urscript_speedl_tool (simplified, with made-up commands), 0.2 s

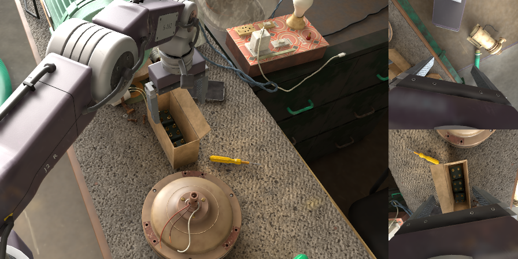R 1 704 580, 4 100 2, -87 5 -49, 110. L -436 502 530, 0 100 0, -94 0 33, 110. Camera 829, 4 81 59, 100 -5 0

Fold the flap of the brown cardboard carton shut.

right: speedl(in_tool([0.003, 0.001, 0.081, 0.04, 0.02, 0.24]), a=5)
right: rq_move(1)
left: speedl(in_tool([0.000, 0.000, 0.000, 0.00, 0.00, 0.00]), a=5)
left: rq_move(0)
